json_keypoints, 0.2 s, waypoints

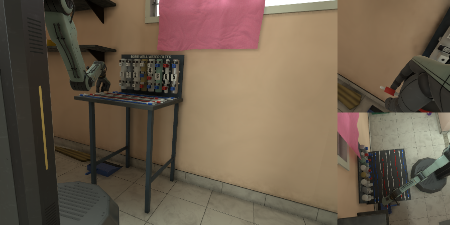R 743 262 725, 2 34 -94, 100 -7 -1, 9, tips 19 36 149, 21 76 150, 8 53 89, -13 49 80. Base. Camera -565 -648 887, 95 23 -20, 24 -97 5
{"arm": {"points": [741.2, 220.7, 837.2, 728.8, 262.9, 724.6, 758.0, 261.0, 724.5], "thumb": [19.3, 36.1, 148.6], "index": [20.7, 76.4, 150.1], "middle": [8.1, 52.6, 89.3], "ring": [-13.4, 48.6, 79.8]}, "base": [0.0, 0.0, 0.000]}

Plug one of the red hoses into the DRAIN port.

{"arm": {"points": [739.8, 224.5, 834.3, 727.9, 263.9, 720.7, 757.5, 261.7, 720.7], "thumb": [19.4, 36.2, 148.6], "index": [20.5, 76.5, 150.1], "middle": [8.1, 52.5, 89.3], "ring": [-13.4, 48.6, 79.9]}}
